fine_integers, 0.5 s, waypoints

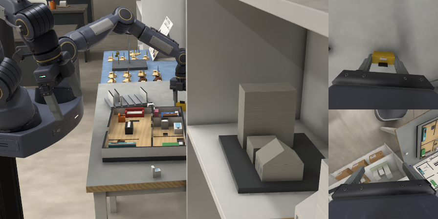R 369 -369 339, 19 20 -96, 0 98 21, 110. L 465 574 29, 0 0 -100, 99 -15 0, 59. Base. Camera 888 -1392 709, -24 91 -33, 97 25 -2
36883,-36925,33887,260,29360,3087,11000,46517,57396,2920,-23783,-20518,49,5883,0,0,0

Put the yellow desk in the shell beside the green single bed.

36873,-36911,33895,259,29358,3089,11000,45956,54349,7491,-22233,-22219,13,4942,-16,-9,-1
